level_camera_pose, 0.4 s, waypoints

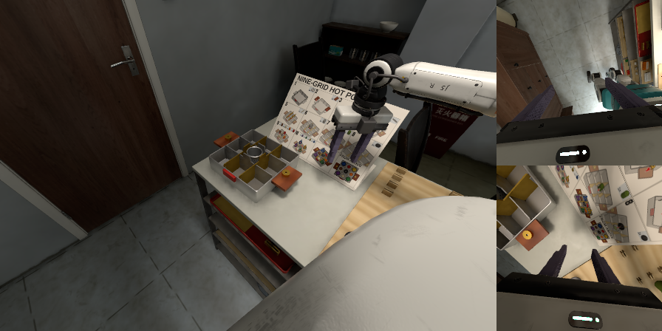R 293 420 458, 0 100 1, 100 0 0, 62. L -396 76 -73, 0 100 0, 82 0 57, 128. Base. Head -34 45. Camera 573, 0 70 71, 100 0 0
R573605365500600501600500500062 L401519232500600500582500557128 B500500500 E500500

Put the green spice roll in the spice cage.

R608603351500600500600500499062 E501500
